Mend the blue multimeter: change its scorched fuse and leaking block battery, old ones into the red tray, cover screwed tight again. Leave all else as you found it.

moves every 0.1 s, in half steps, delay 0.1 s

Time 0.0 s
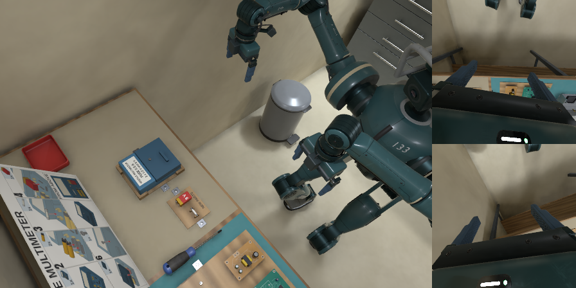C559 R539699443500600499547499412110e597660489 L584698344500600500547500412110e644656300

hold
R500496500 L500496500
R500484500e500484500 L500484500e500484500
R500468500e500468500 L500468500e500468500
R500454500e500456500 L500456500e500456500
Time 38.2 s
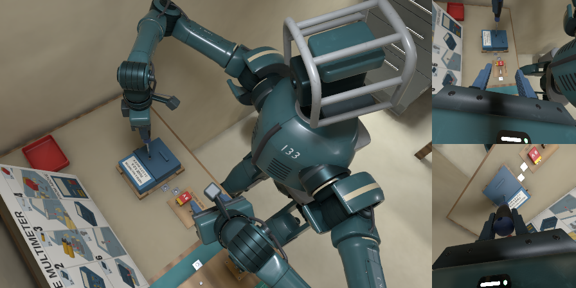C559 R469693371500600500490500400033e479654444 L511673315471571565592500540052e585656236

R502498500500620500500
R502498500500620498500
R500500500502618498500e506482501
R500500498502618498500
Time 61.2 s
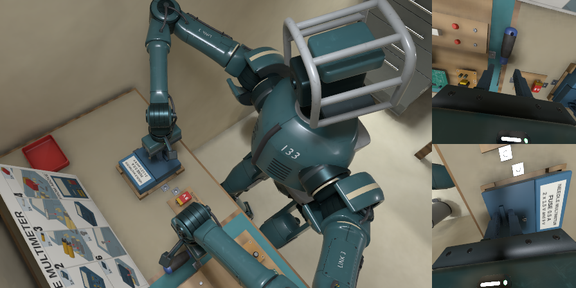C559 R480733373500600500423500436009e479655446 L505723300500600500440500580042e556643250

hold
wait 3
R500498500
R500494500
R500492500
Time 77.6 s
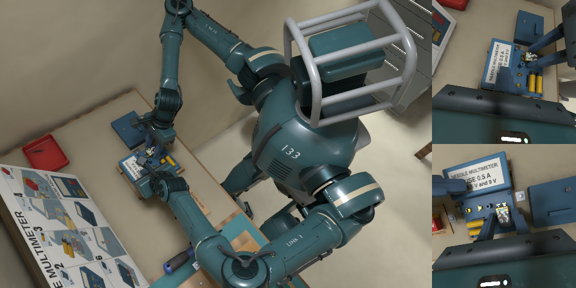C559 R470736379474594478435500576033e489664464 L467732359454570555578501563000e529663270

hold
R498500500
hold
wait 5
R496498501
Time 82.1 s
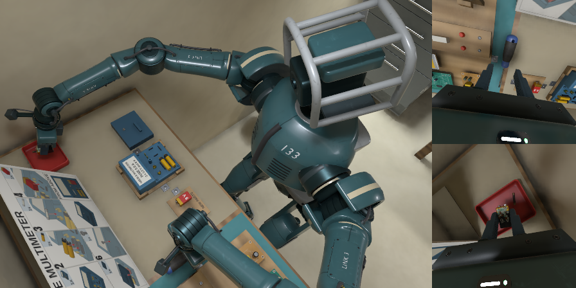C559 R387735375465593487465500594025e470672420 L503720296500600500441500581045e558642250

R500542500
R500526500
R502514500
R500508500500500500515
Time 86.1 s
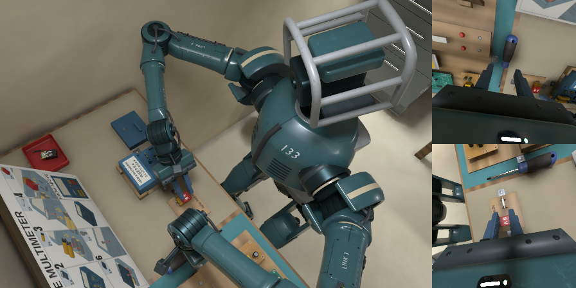C559 R502728337535582456422500437021e473670435 L503720296500600500441500581045e558642250

R503502495500498498500
hold
hold
hold
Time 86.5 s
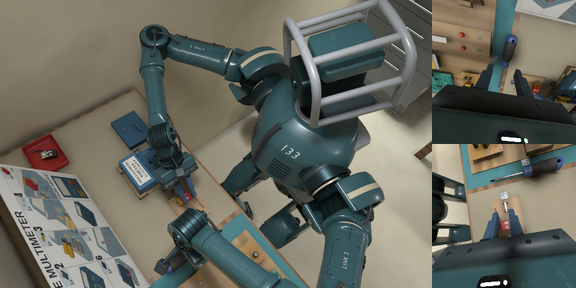C559 R503728336537582456424500436021e473671434 L503720296500600500441500581045e558642250

R507514491500500500497
R513530480
R520544471e491508457
R519546469e491512459
R514534475
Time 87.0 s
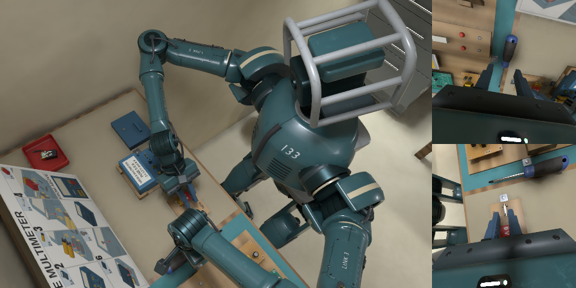C559 R506735332538582456424501435018e471673427 L503720296500600500441500581045e558642250

R510522486
R505512495
R504508497
hold
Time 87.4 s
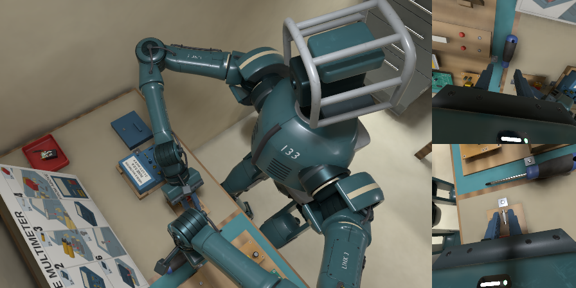C559 R508739329537582456424500435018e471675424 L503720296500600500441500581045e558643250

hold
R500500500500500502482
hold
R500500500500500500500
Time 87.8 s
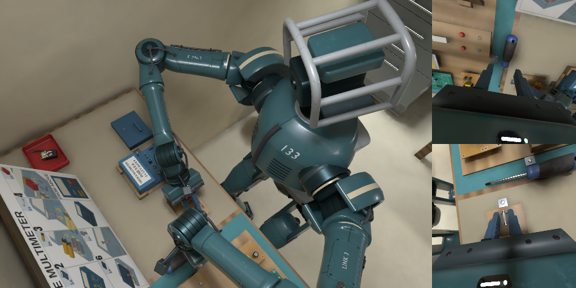C559 R508740329537582456424500435013e471674424 L503720296500600500441500581045e558643250

hold
hold
hold
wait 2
R500476500
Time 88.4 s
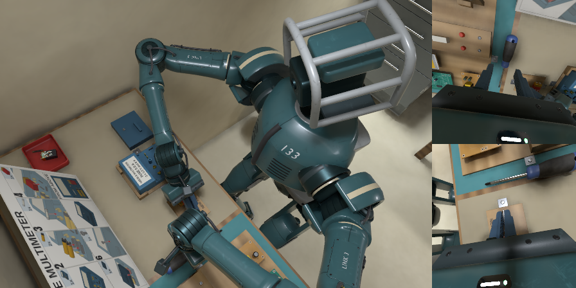C559 R508740329537582456424500436004e471675424 L503720296500600500441500581045e558643250

R498450500
R495430505
R488430516502500502500
R462452542507500505500
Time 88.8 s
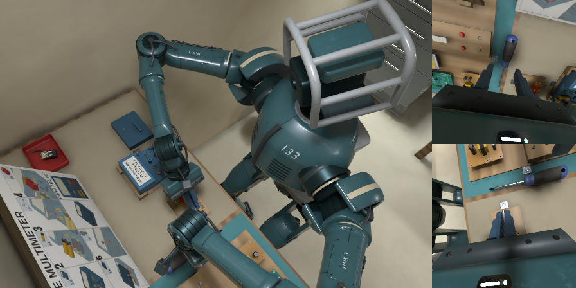C559 R506727330536582456423500436004e471669427 L503720296500600500441500581045e558643250

R436478569509498509500e516478562
R418494586511500508500
R413500591512500510500
R413504593514500510500
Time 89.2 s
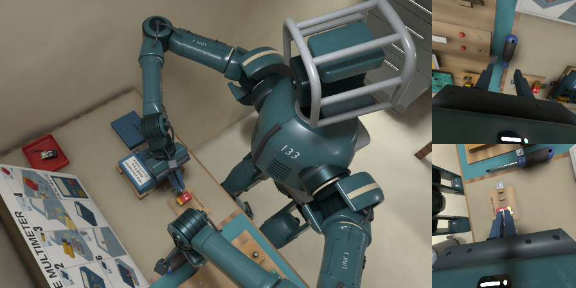C559 R489724349530588463423500436004e476666442 L503720296500600500441500581045e558642250

R415506592514500512500
R433516573512500510500
R453530550509500507500
R475536524
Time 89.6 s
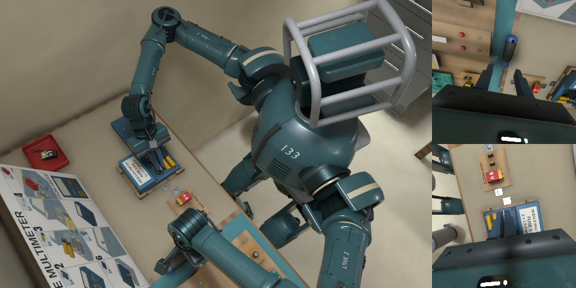C559 R476728362525592470423500436004e480668452 L503720296500600500441500581045e558642250

R491534509e500504500
R498524502
R500514500
hold
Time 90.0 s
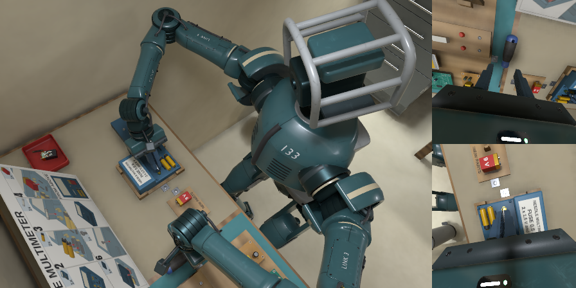C559 R476732363525592470423500436004e480669452 L503720296500600500441500581045e558643250

hold
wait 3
R501506496
R501514494
R501516496
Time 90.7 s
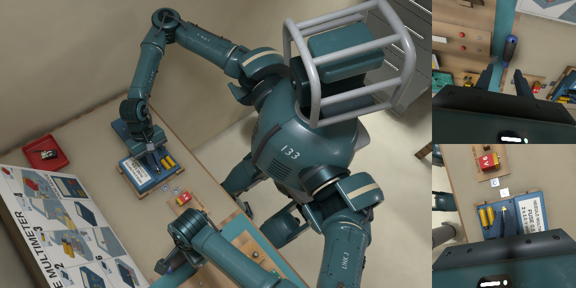C559 R476734362525592470423500436004e479669451 L503720296500600500441500581045e558643250

R502512498
R503506495
R507504493
R507504493495500497500
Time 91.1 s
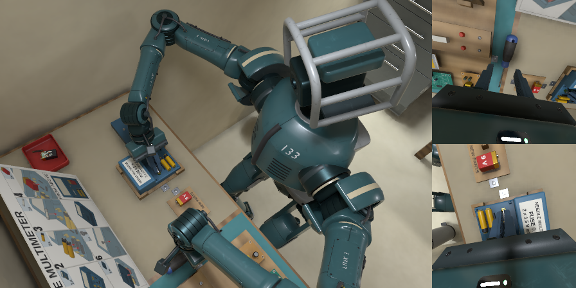C559 R477735361525592470423500436004e479670450 L503720296500600500441500581045e558643250

R505502495491500491500
R504504497484500486500
R502506498479500485500
R500508500481500485500
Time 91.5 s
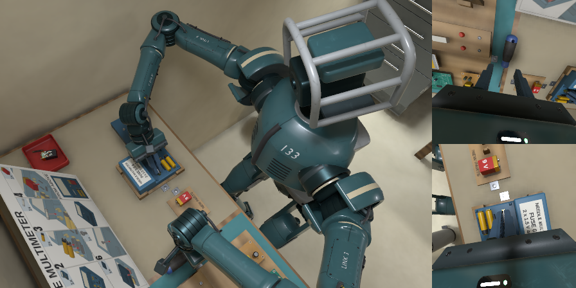C559 R477735361531588463423500436004e480673454 L503720296500600500441500581045e558643250

R498510500486500488500
R498514502
R498514502
R498516502
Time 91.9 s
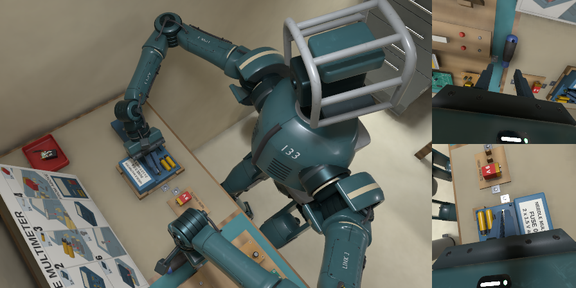C559 R477736361537582455423499436004e482676456 L503720296500600500441499581045e558643250

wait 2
R500508500
R500502500500500500511
R500500500
hold
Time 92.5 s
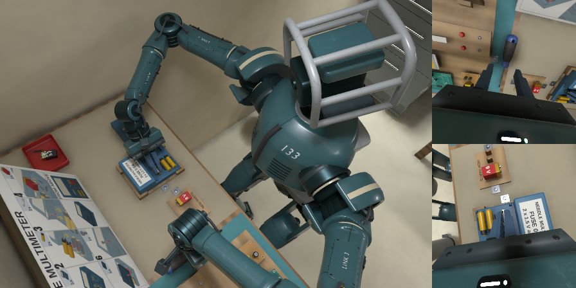C559 R477736361537581455423499436015e482676456 L503720296500600500441500581045e558643250

hold
R500496500
R500478500
R502458500502502500500
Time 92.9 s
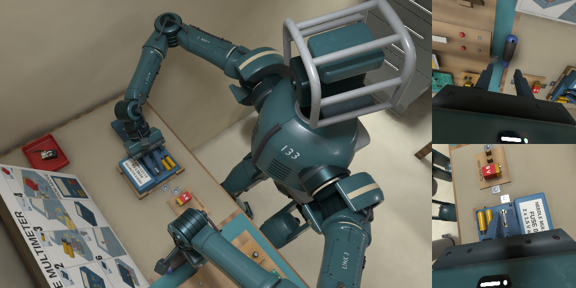C559 R477734361537581455423499436015e482675456 L503720296500600500441500581045e558643250

R505450493505514503503
R511458482509530507508e502464500
R518474473517546507500e499450494
R525492468522558509500
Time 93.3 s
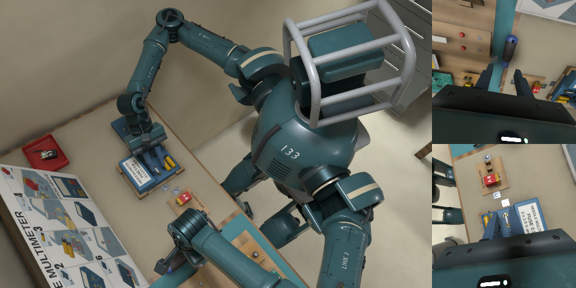C559 R478726359527585455415500448023e482668456 L503719296500600500441500581045e558642250

R528504469526566508506
R530502469527570506500
R531504469529572502505
R535504466532578497500
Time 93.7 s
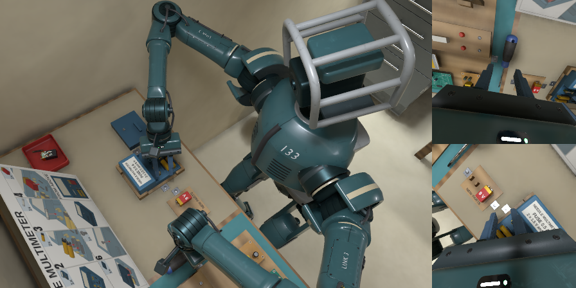C559 R485726351500594466400500499034e478658443 L503720296500600500441500581045e558643250

R539504465533584493505
R543502465533586489500e488454370
R543502467530582485504e498464383
R538500472524570484500
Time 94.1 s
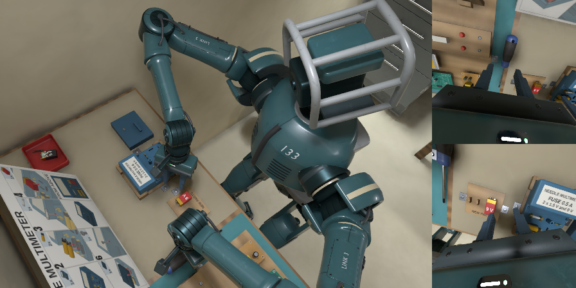C559 R493727344494599491417500555043e475648418 L503720296500600500441500581045e558642250

R531502479516552485500
R520500487509534491500
R511500492503518495500
R506500497502508498500
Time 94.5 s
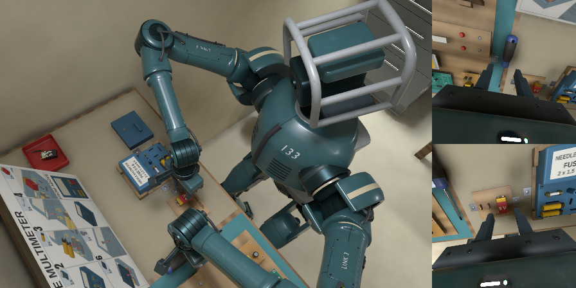C559 R498727341499600500435500576043e476648409 L503720296500600500441500581045e558642250

hold
hold
hold
hold
R498518498
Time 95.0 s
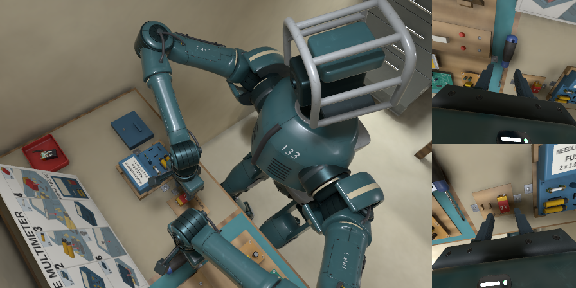C559 R498727341500600500436500577043e475648409 L503720296500600500441500581045e558642250

R496536499500500500496
R496550499
R498552500
R500544500
